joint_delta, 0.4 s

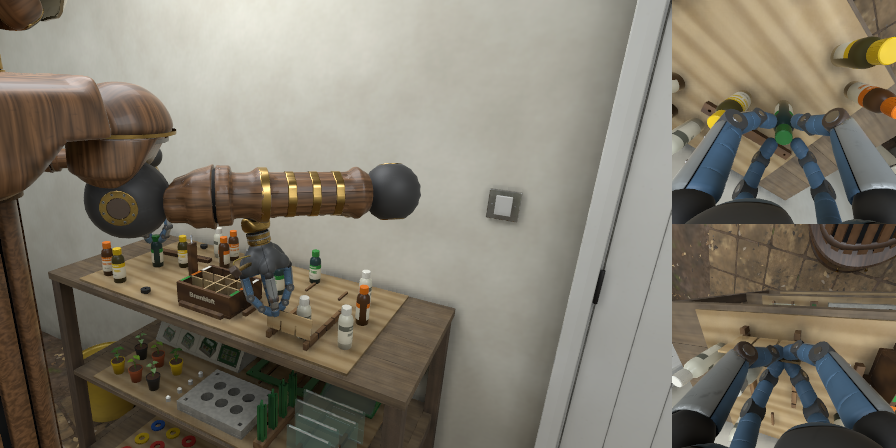R joints 53 92 -107 135 77 -90 38, 475 -249 930, 1 -24 -97, 70 69 -17, 4, tips 0 -12 178, 11 -2 177, -1 12 178, -11 2 178. L joints 64 81 -91 109 -99 92 -135, 635 362 961, 0 0 -100, -100 0 0, 36, tips 0 27 179, 28 0 179, 0 -28 179, -28 0 179. Torso joints 330. Base. Camera -371 -839 1497, 85 42 -30, 46 -89 5

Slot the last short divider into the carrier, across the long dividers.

R525554588527586494398496t500518488i477503484m501473481r528497481 L500499499500499499500501t500500500i500500500m500500500r500500500 T501 B500500500
